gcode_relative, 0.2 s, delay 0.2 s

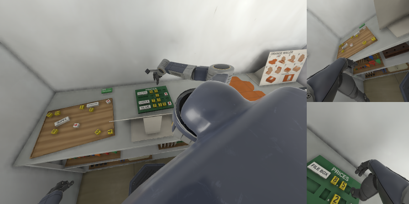R 517 -555 142, 1 0 -100, 83 -55 1, 42, tips 15 18 124, 24 76 126, 6 76 125, -10 41 64, -22 40 58. L 279 210 153, 0 0 -100, -94 33 0, 96, tips 15 12 123, 21 -106 124, 4 -106 125, -13 -107 122, -28 -104 102. Base. Head -47 52. Camera 83 -57 705, 42 -45 -79, -73 -69 0

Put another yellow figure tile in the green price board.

T1 G91 G1 X-1.8 Y28.8 Z24.3 A0.1 B0.1 C10.7 S42.1
T1 M100 (little) 0.0 0.2 1.2
